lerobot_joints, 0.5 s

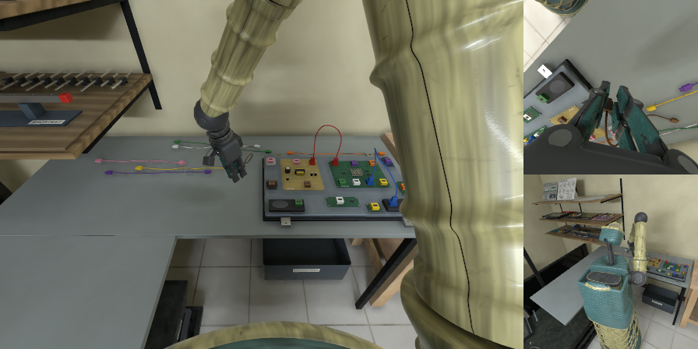R joints 143 -4 22 109 -36 -42 112, 693 -57 991, 8 -21 -97, 89 45 -2, 15. Torso joints 637. Base. Head -12 42. Camera 131 -18 1491, 72 -16 -67, -21 -98 0
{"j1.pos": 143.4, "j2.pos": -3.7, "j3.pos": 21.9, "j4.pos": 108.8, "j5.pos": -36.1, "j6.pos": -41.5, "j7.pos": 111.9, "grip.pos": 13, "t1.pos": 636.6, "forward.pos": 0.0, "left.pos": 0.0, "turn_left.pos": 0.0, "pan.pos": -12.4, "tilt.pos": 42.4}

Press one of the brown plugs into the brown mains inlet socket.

{"j1.pos": 148.5, "j2.pos": -0.7, "j3.pos": 16.7, "j4.pos": 119.3, "j5.pos": -58.0, "j6.pos": -27.7, "j7.pos": 95.0, "grip.pos": 0, "t1.pos": 636.4, "forward.pos": 0.0, "left.pos": 0.0, "turn_left.pos": 0.0, "pan.pos": -12.4, "tilt.pos": 42.4}
